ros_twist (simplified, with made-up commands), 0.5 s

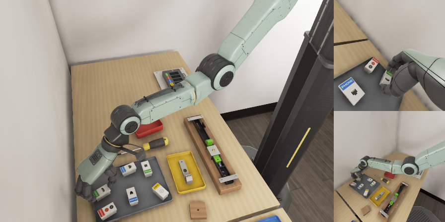R 647 500 40, 2 2 -100, 73 68 2, 46, tips 20 23 148, 31 89 150, 8 89 150, -13 48 76. Base. Camera 401 898 776, 7 -73 -68, -99 -10 1

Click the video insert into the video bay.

twist: {linear: {x: -0.009, y: -0.033, z: 0.073}, angular: {x: 0.00, y: 0.00, z: -0.01}}
gripper: {position: 0.032}
thumb: {thumb_x: 0.000, thumb_y: 0.002, thumb_z: 0.000}
index: {index_x: 0.000, index_y: -0.002, index_z: 0.000}
middle: {middle_x: 0.000, middle_y: -0.002, middle_z: 0.000}
ring: {ring_x: 0.000, ring_y: 0.002, ring_z: -0.009}
cmd_vel: {linear: {x: 0.000, y: 0.000}, angular: {z: 0.000}}
